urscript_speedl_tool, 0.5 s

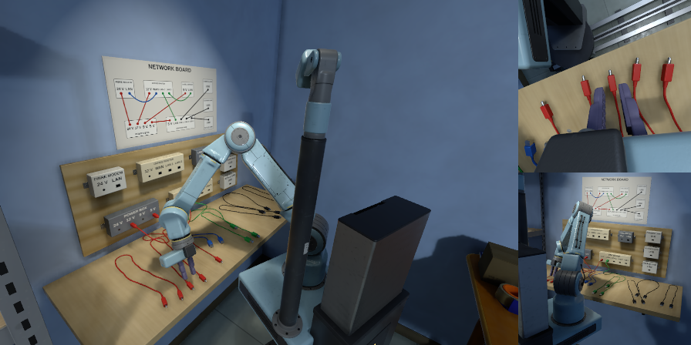R -188 591 603, 31 91 -29, -69 1 -72, 19. Base. Camera 1496, 2 36 93, 100 -6 0

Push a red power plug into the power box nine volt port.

speedl(in_tool([-0.025, 0.004, 0.056, 0.00, 0.00, 0.00]), a=5)
rq_move(189)
set_base([0.000, 0.000, 0.000])
